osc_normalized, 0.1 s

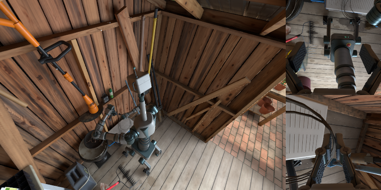R 513 -186 502, 29 -52 -80, 15 -80 58, 7. L 439 109 903, -1 0 -100, 0 -100 0, 96. Base. Camera -278 591 2241, 36 -57 -74, -81 -58 6

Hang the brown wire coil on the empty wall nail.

[0.033, -0.005, 0.072, -0.061, -0.042, 0.087, 1.00, 0.000, 0.000, 0.000, 0.000, 0.000, 0.000, -1.00, 0.000, 0.000, 0.000]
